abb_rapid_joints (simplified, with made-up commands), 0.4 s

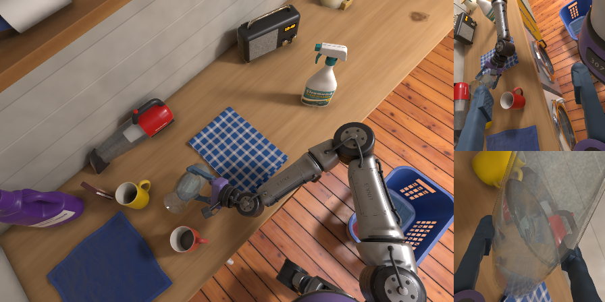R joints 85 63 -105 120 -7 -52 -125, 593 -275 115, 97 8 -24, 22 -70 68, 82. L joints 81 29 -31 118 -65 88 -23, 317 50 378, -10 -79 -60, -89 35 -31, 100. Torso joints 218. Camera 329 -192 897, 25 -27 -93, -87 -48 -10
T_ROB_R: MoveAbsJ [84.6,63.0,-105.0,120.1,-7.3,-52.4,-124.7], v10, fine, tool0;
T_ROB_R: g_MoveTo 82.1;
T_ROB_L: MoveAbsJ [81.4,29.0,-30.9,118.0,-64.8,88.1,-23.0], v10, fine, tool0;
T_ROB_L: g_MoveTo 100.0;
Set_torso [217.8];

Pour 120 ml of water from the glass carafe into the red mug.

T_ROB_R: MoveAbsJ [83.8,60.9,-106.8,119.4,-14.4,-45.1,-130.1], v150, fine, tool0;
T_ROB_R: g_MoveTo 60.0;
T_ROB_L: MoveAbsJ [81.4,29.1,-30.8,118.2,-64.7,88.1,-22.9], v10, fine, tool0;
